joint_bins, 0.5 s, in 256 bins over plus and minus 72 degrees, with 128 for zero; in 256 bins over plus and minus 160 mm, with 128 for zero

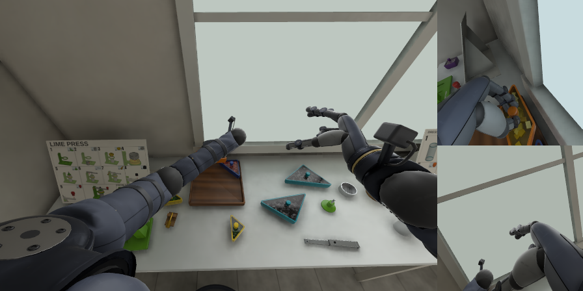R joints 51 41 -44 138 23 -66 106, 497 -33 1346, 37 81 -45, 92 -25 30, 96, tips 15 -12 123, 24 105 124, 6 106 125, -10 40 67, -21 39 60. L joints 48 12 -42 58 -5 -109 136, 637 290 996, 29 17 -94, 37 -93 -6, 12, tips 15 -31 124, 24 -58 126, 6 -58 125, -11 -43 56, -22 -42 51. Torso joints 879. Base. Camera 126 32 1594, 66 28 -69, 39 -92 0

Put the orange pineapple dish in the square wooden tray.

128 128 128 128 128 128 128 255 128 128 128 128 128 128 128 128 128 128 128 128 128 128 128 124 126 128 119 126 139 132 0 128 128 128 128 128 128 128 128 128 128 128 128 128 128 128 128 128 128 128
